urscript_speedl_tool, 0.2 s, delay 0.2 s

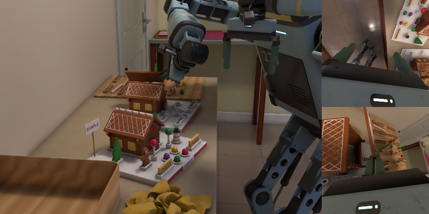R 3 367 1362, -50 55 67, 13 -72 68, 6. L 224 236 956, 0 100 0, -85 0 52, 110. Base. Camera 501, 0 34 94, 100 1 0

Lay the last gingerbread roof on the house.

speedl(in_tool([-0.024, -0.068, -0.017, -0.11, -0.12, 0.06]), a=5) # right
rq_move(255) # right
speedl(in_tool([0.000, 0.000, 0.000, 0.00, 0.00, 0.00]), a=5) # left
rq_move(0) # left
set_base([0.000, 0.000, 0.00])
